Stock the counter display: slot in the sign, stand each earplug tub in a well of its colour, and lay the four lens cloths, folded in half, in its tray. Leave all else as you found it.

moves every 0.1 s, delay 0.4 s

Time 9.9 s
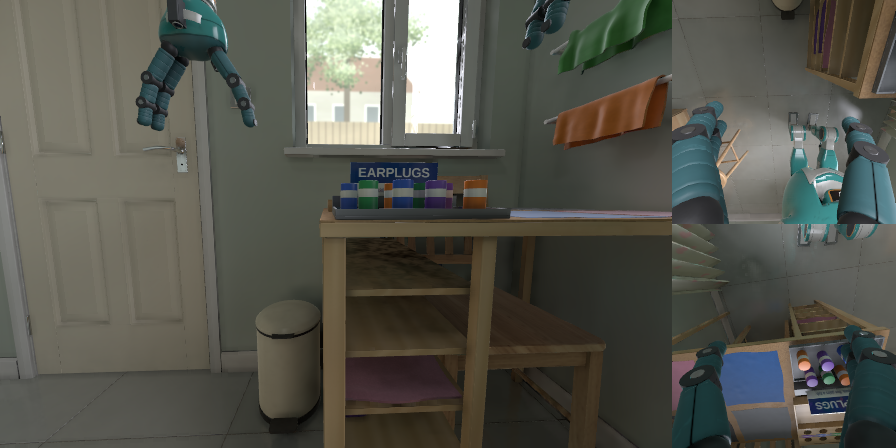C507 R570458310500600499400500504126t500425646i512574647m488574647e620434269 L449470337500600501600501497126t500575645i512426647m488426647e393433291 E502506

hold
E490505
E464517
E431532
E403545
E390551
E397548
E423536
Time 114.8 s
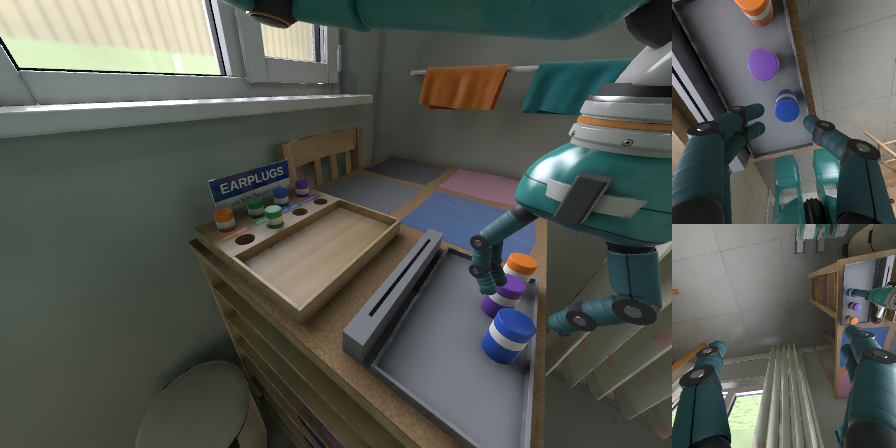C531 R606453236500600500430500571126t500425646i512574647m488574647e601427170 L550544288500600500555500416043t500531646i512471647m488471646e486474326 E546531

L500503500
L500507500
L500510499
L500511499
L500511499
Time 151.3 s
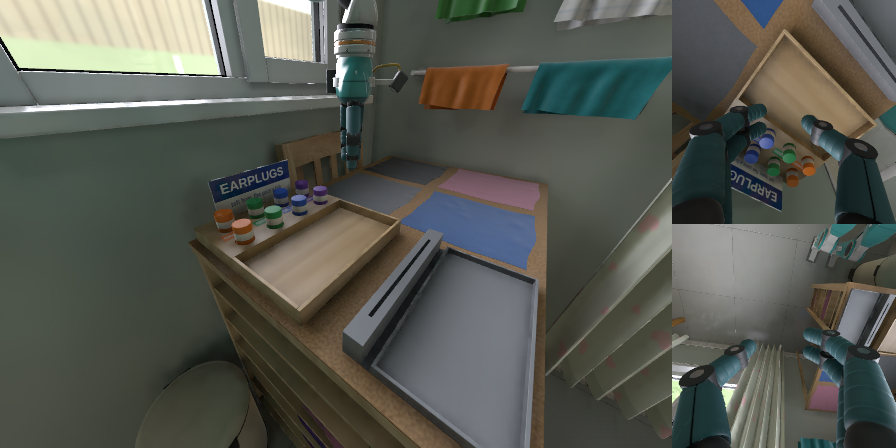C531 R609459232500600500410500545051t500461646i512529647m488529647e600427164 L510525353501600502502502400038t500528646i512473646m488473647e435458336 E546531

R503505496500490499500t500511498i500495499m500495499 L518488476499481500500
R503507497500490500500t500499501i500505501m500505501 L518489476499481500500
R503506497500491500500 L519488476500482500500
R503506496500491500500i500505501m500505501 L519488475500482500500
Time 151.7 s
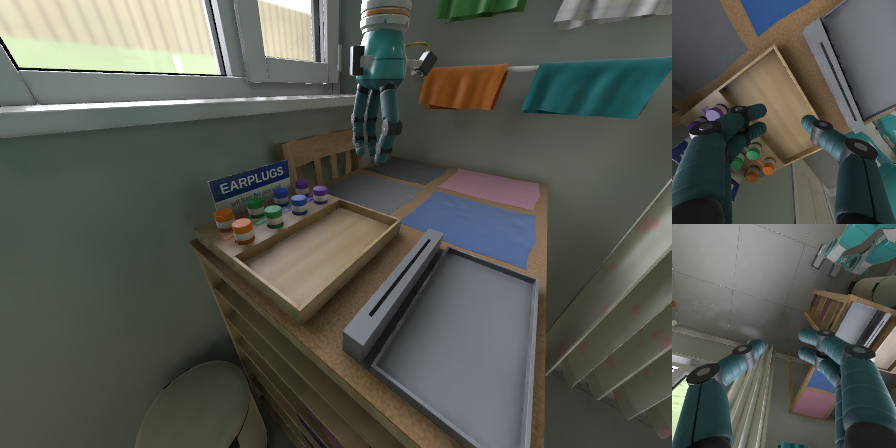C531 R610461230500600500405500530032t500472644i512522645m488522645e601429162 L518520342500600502530501405038t500528646i512473646m488473647e441456337 E546531

R503506496500490500500t500498501 L518488475499481500500
R503506496500490500500 L518488475499481500500
R503506496500490500500 L518488476500481500500
R503506496500490500500 L518488476500481500500
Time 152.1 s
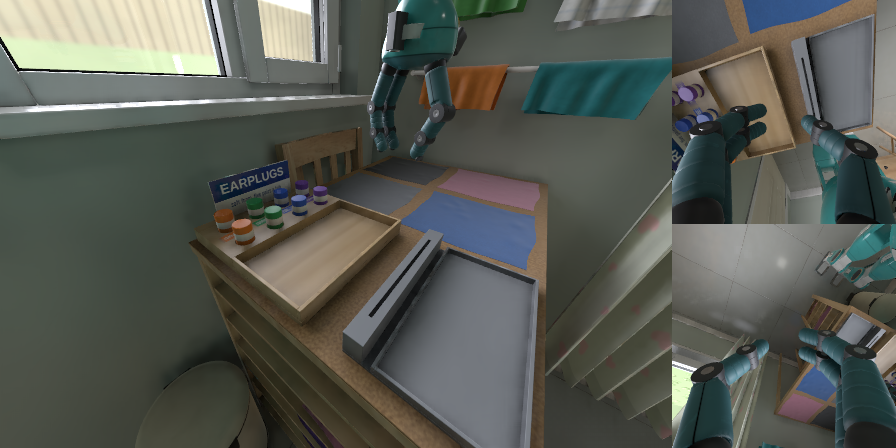C531 R611464229500600500401500515034t500474645i512525646m488525646e602430160 L526515331500600501556501417038t500528646i512473646m488473647e449454336 E546531

R503506496500490500500 L518488476500481500500
R503506496500490500500 L518488475500481500500e523490493
R503506497500490500500 L519487475500482500500e523489492
R503506497500490500500 L519487475499482500500e523491491
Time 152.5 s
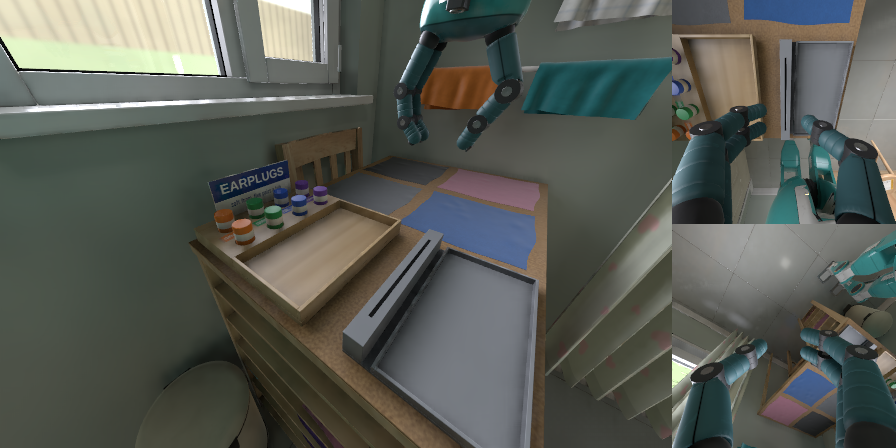C531 R613467227500600500400500500037t500472646i512526646m488526646e602432158 L534509320500600501577500436038t500528646i512473646m488473647e459452335 E546531

R503506496500490500500 L518487476499481500500
R502506496500491500500 L518488476500481500500
R502506496500491500500 L518488475500481500500
R503506496500490500500 L519487476500481499500
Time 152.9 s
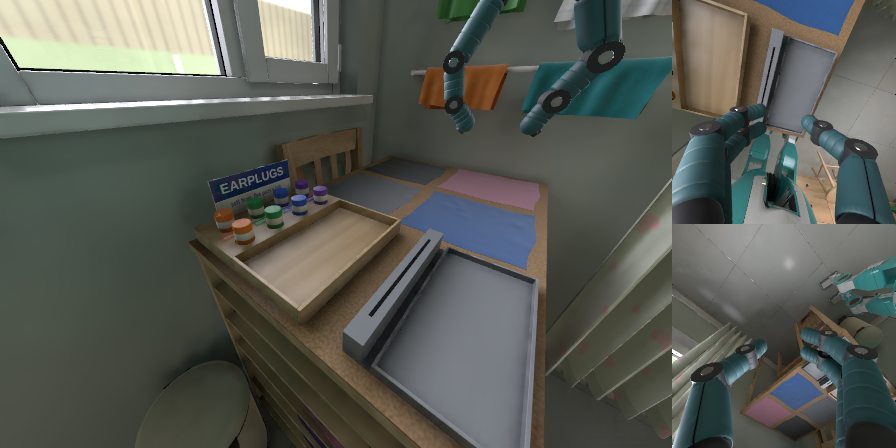C531 R614469226500600500401500484037t500472646i512526646m488526646e602433156 L542504308500600501592500461038t500528646i512473646m488473647e469448332 E546531

R503506496500490500500 L518487476500482499500
R503506497500490500500 L518488475500482500500
R503506496500490500500 L518488476500481500500
R503506496500490500500 L519488475500481500500
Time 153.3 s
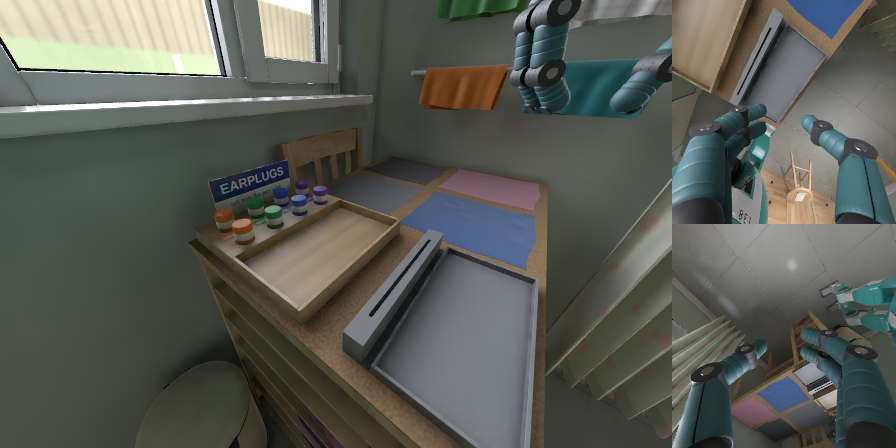C531 R615472224500600500404500472037t500472646i512526646m488526646e602435154 L549499299500600500599500486038t500528646i512473646m488473647e479444327 E546531

R503506496500491500500 L519487475500482500500
R503506496500490500500e498499494 L518487475500482500500
R503506496500490500500 L518487476500481500500
R503505497500490500500 L518488476500481500500
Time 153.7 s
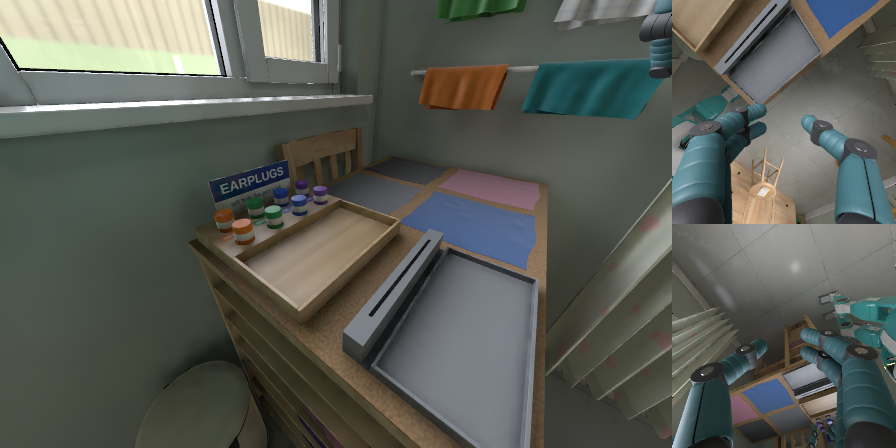C531 R617475222500600500411500455037t500472646i512526646m488526646e602436153 L558493287500600500598500518038t500528646i512473646m488473647e489440321 E546531

R503505497500491499500 L518487477500482499500
R502505497500492500500 L516489478500484499500
R502505497500492500500 L514490481500486500500
R502504498501494500500 L512492484499488500500
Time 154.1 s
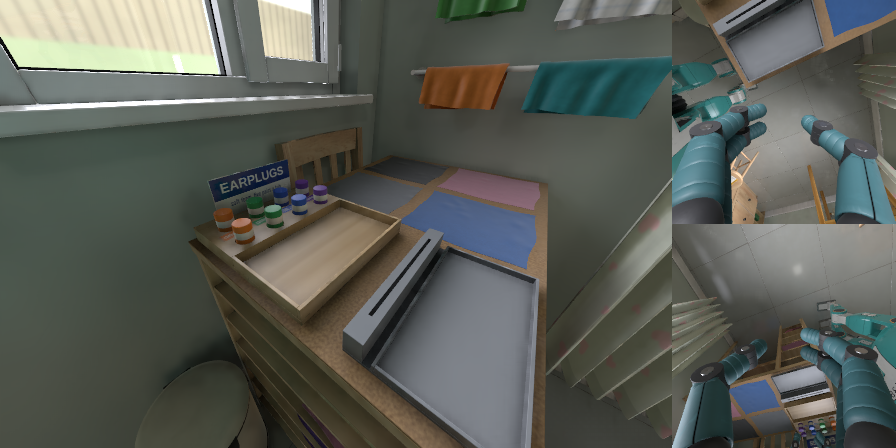C531 R618477221500600500417499444037t500472646i512526646m488526646e602436151 L565487277500600501591500542038t500528646i512473646m488473647e499436311 E546531

R502503498500496500500 L509494488499491499500
R501502499500497500500 L506496492500494499500
R500501500500498500500 L503498496
hold
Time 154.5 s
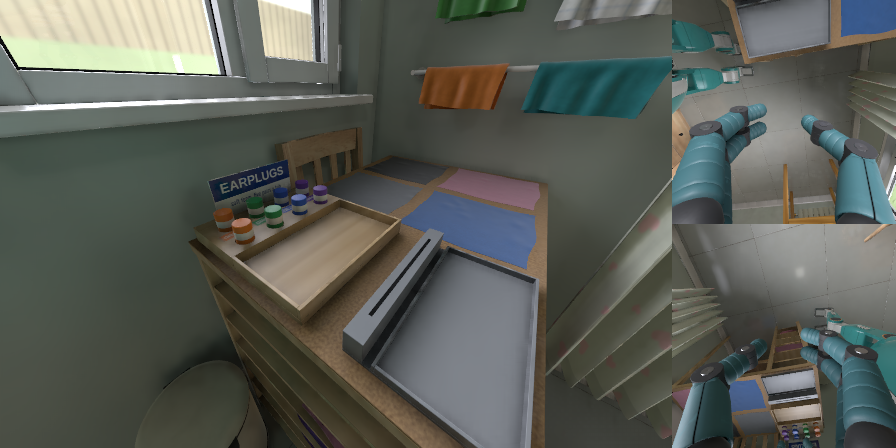C531 R619479219500600500426500432037t500472646i512526646m488526646e602437149 L573482267500600501576500565038t500528646i512473646m488473647e506432302 E546531

L500500500500500500500
hold
hold
B500498504
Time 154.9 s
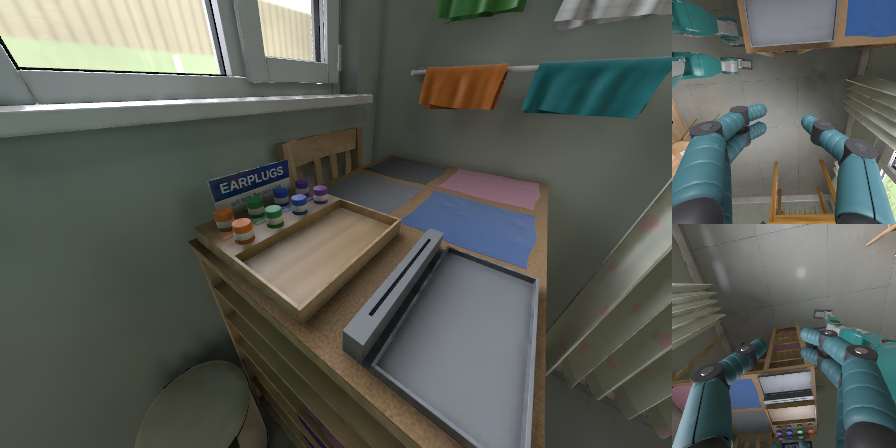C531 R619480219500600500429500430037t500472646i512526646m488526646e602438149 L575480264500600500571499571038t500528646i512473646m488473647e508431297 E546531

B500494510
B499489517
B499485524
B499482531
B499478538
B499474543
B499471548
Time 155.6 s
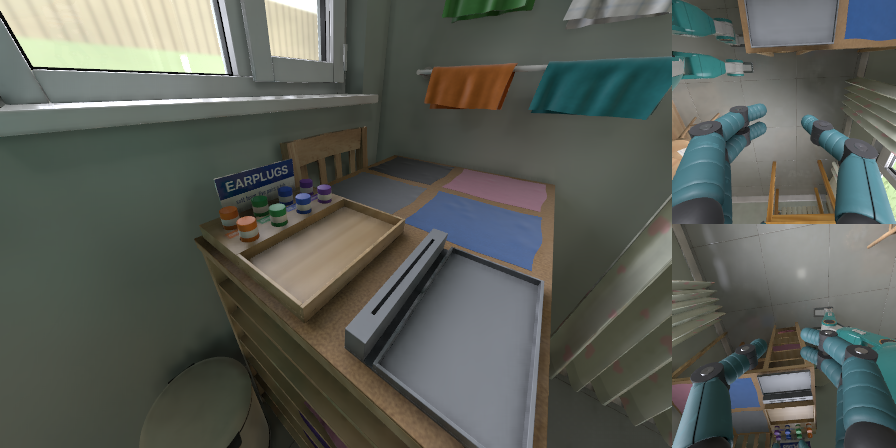C531 R620480219500600500430500429037t500472646i512526646m488526646e603438149 L575480264501600500570499571038t500528646i512473646m488473647e508431297 E546531

B499469553
B499467556
B499465558
B499464561
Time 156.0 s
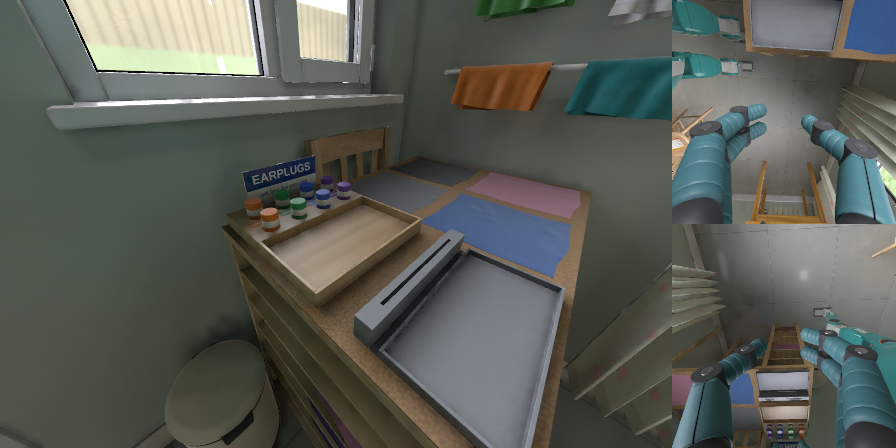C531 R618482219500600500430500428037t500472646i512526646m488526646e602440149 L574483263501600500570499572038t500528646i512473646m488473647e506433296 E546531

B499463562
B499463563
B499463562
B499464561
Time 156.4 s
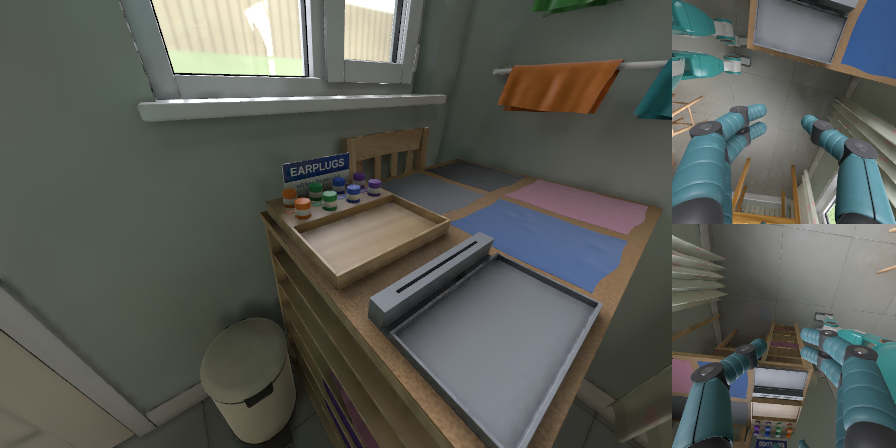C531 R619481216500600500429500429037t500472646i512526646m488526646e602439146 L575482261501600500570499571038t500528646i512473646m488473647e508432294 E546531

B499465559
B499467556
R500500500 B499469553
B499471548
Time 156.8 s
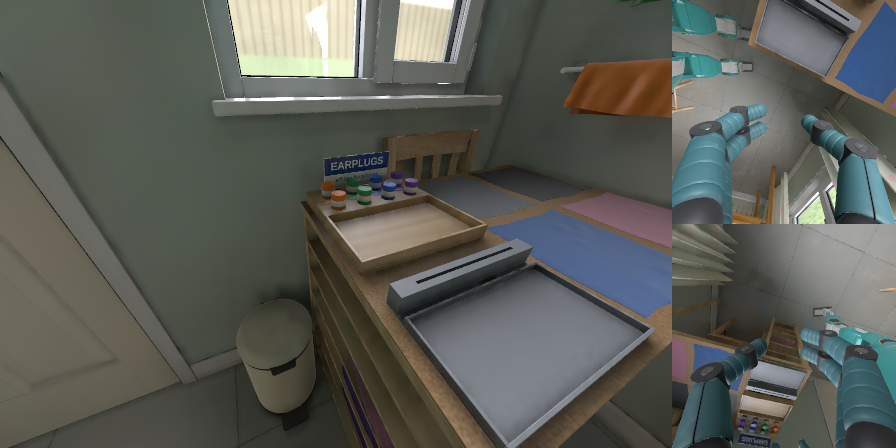C531 R616483218500600500430500429037t500472646i512526646m488526646e599440148 L572483263501600500570499571038t500528646i512473646m488473647e505434296 E546531

B499474543
B499478537
B499482531
B499485525
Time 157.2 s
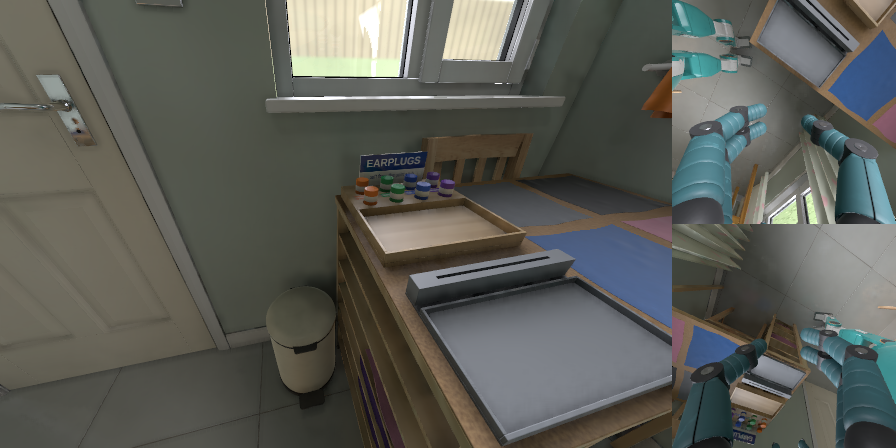C531 R620481221500600500430500428037t500472646i512526646m488526646e604439151 L575482265500600500569499572038t500528646i512473646m488473647e507433298 E546531

B499489518
B500494511
B500497505
B501496505
